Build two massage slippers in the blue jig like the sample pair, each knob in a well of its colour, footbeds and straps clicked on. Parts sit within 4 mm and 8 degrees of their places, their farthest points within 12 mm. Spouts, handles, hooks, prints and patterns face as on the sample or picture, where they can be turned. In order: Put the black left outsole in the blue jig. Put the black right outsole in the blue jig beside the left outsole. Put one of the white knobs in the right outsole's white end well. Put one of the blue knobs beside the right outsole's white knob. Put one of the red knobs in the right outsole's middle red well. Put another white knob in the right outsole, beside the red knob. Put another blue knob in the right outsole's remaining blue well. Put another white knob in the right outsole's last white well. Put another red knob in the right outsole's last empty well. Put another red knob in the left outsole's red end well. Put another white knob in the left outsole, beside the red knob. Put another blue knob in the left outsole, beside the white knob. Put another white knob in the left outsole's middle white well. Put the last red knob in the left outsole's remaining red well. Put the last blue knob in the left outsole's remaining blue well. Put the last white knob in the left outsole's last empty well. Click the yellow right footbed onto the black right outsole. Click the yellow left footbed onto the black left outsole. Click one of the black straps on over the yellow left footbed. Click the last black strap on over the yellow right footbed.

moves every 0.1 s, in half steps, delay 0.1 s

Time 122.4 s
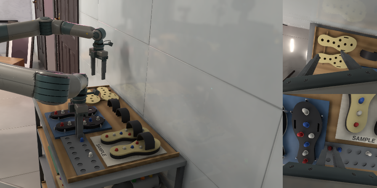C523 R442688541500600500545500411012e437596459 L444662678500600500572500430090e360591693

hold
R498488501
R498466501
R494444513
R488434536
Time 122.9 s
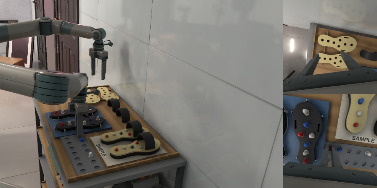C523 R442685541500600500545500411012e436594459 L444662678500600500572500430090e360591693

R481442565
R475462595e539476596
R471480610e542480616
R468490620e539484625
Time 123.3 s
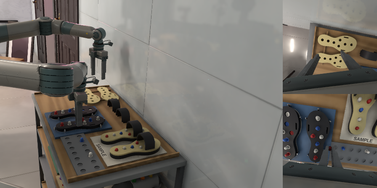C523 R439676553500600500545500411012e442590473 L444662678500600500572500430090e360591693

R466494619
R466496619
R467502617
R469506618
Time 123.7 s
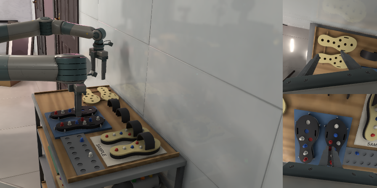C523 R434675572500600500545500411012e446588490 L444662678500600500572500430090e360591693

R471516602e507514614
R479530575e503516584
R487534544e501522554
R493530519
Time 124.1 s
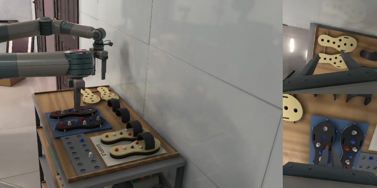C523 R429679591500600499545500411012e448591512 L444662679500600500572500430090e360591693

R496518505
R498510499
hold
hold
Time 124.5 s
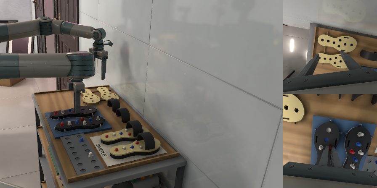C523 R428683593500600500545500411012e448593513 L444662678500600500572500430090e359590693

hold
hold
R498498499500500500516
hold
hold
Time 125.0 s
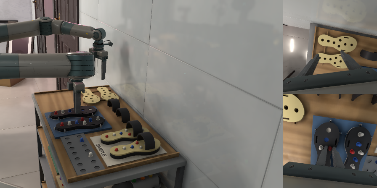C523 R428683593500600500545500411028e448593513 L444662678500600500572500430090e359590693

hold
R499488498
R499470496
R505460474
R514464442
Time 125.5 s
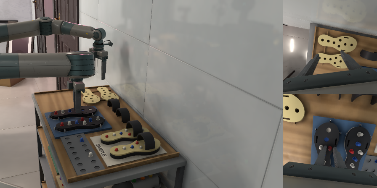C523 R429680592500600500545500411028e448591511 L444662678500600500572500430090e360590693

R526478408
R532490386e491498385
R535498375e484500373
R534502372e477502369
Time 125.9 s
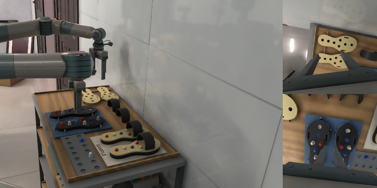C523 R433676579500600500545500411028e447589497 L444662678500600500572500430090e359590693

R534504372e470508371
R534502374e464512378
R534504374e457510380
R534508374
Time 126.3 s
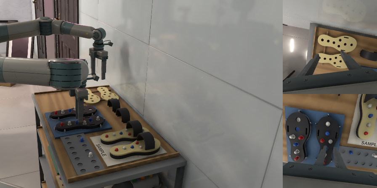C523 R440677554500600501545501411028e440591468 L444662678500600500572500430090e359591693

R530520386
R525538403
R519550433
R510550463
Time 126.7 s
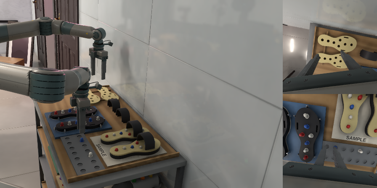C523 R445682535500600501545501411028e432595452 L444662678500600500572500430090e360591693

R503536488
R498518499
hold
hold
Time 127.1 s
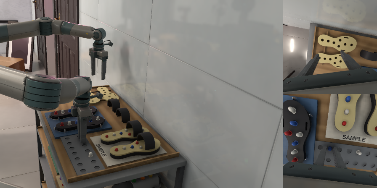C523 R447688532500600500545500411028e432597451 L444662678500600500572500430090e360591693

R496498499
hold
R498498499500500500472
R498498501
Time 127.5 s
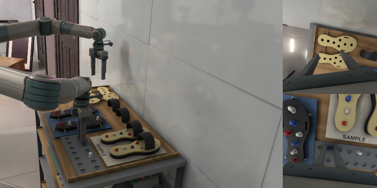C523 R446688532500600500545500411026e432597451 L444662678500600500572500430090e360591693

hold
hold
R498484501
R498460501
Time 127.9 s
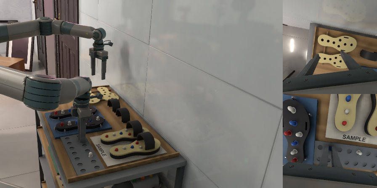C523 R446688532500600500545500411012e432597451 L444662678500600500572500430090e360591693

R495440517e506470510
R489434545e522464541
R484444579e538464571
R480464607
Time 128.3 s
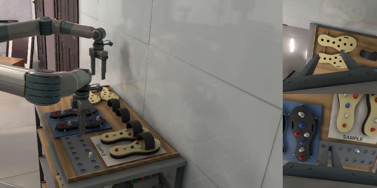C523 R445678538500600500545500411012e434592456 L444662678500600500572500430090e360591693

R478482623
R476492628
R475496630e544494631
R474496630e536492637
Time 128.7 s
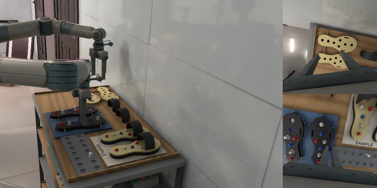C523 R442676560500600499545500411012e443589477 L444662678500600500572500430090e360591693

R474498630e529496633
R476498630e521496633
R476500628
R476504628
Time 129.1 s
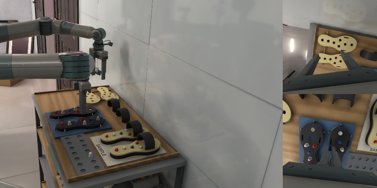C523 R438676583500600499545500411012e447588501 L444662678500600500572500430090e360591693

R478514614
R484530587
R489536553
R493532525
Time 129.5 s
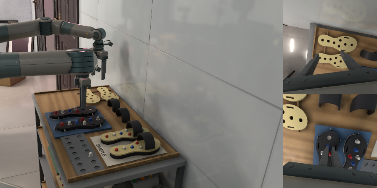C523 R435680600500600499545500411012e448592518 L444662679500600500572500430090e359591693

R498522508
hold
hold
hold
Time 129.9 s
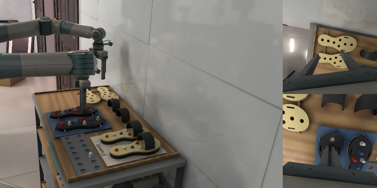C523 R434683601500600500545500411012e448594520 L444662678500600500572500430090e359591693

hold
hold
R499498498501500498516
hold
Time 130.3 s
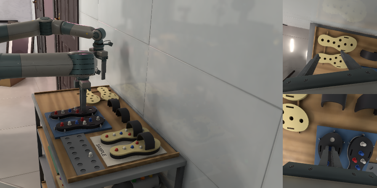C523 R434683601500600500545500411012e448594520 L444662678500600500572500430090e360591693

hold
hold
R499486498
R499464498
R504446480
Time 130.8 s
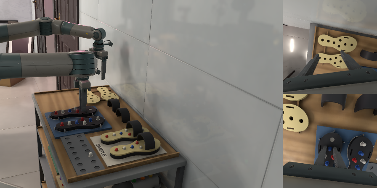C523 R435683601500600500545500411028e448593520 L444662678500600500572500430090e359591693

R512440449
R522450417e501472417
R527468389e498478389
R531484378
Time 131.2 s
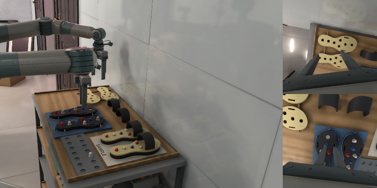C523 R437673592501600500545500411028e448587506 L444662679500600500572500430090e359591693

R532494374
R532498374
R532500374
R532500374e470510379
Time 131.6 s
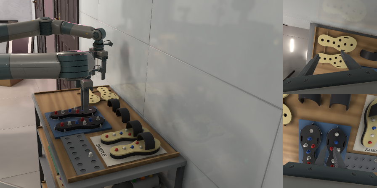C523 R443672570500600501545500411028e445588483 L444662678500600500572500430090e359591693

R532498374e464508386
R532498374e458506390
R531498376
R533498376
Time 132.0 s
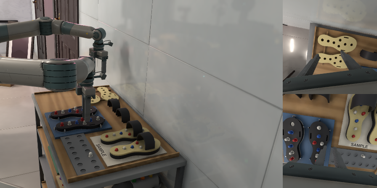C523 R449672548500600501545500411028e437589461 L444662678500600500572500430090e360591693

R532498374
R532498374
R532500374
R530508380e441514423
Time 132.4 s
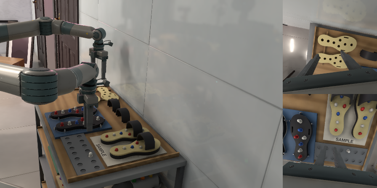C523 R455672528500600501545501411028e429592447 L444662678500600500572500430090e360591693

R529520383
R522542407
R515566440
R506576471
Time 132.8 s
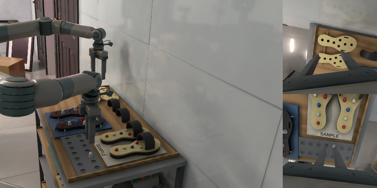C523 R460677506500600501545501411028e417597433 L444662678500600500572500430090e360591693

R501566490
R498542499
R498518501
hold
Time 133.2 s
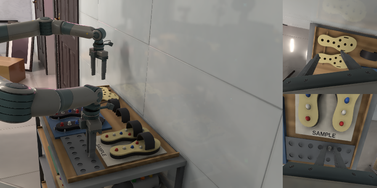C523 R461687504500600500545500411028e418599433 L444662678500600500572500430090e360591693

hold
hold
R498498501500500500472
hold
